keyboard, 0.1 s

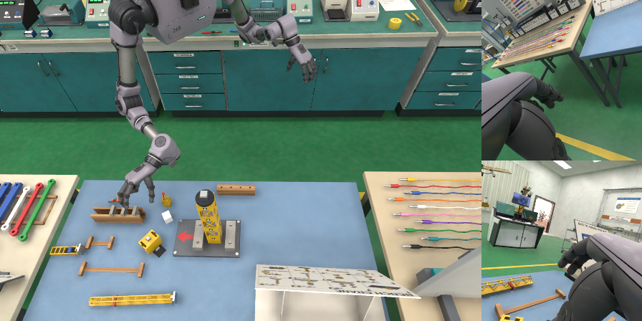R -397 896 527, -11 77 -63, -71 -51 -49, 79, tips 15 -1 124, 25 94 125, 5 93 125, -11 40 66, -27 38 59. L 230 833 1146, 0 100 0, -67 0 74, 96, tips 15 12 123, 26 -105 124, 5 -106 125, -16 -106 122, -40 -102 103. Base. Camera 1802, -3 79 62, 100 4 0

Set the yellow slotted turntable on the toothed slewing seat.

R> f8 s7 i4 q1
